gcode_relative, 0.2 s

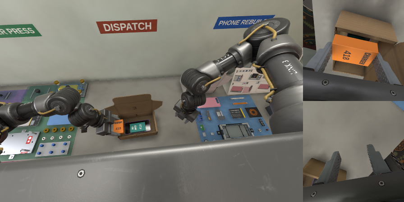R 340 -196 121, 0 0 -100, -73 -68 0, 51. L 326 157 121, 2 -40 -91, 100 7 -1, 74. Base. Head -6 60. Camera 117 -7 731, 49 -5 -87, -10 -100 0

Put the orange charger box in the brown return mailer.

T2 G91 G1 X4.6 Y-47.0 Z-1.4 A0.0 B0.0 C-0.3 S73.6
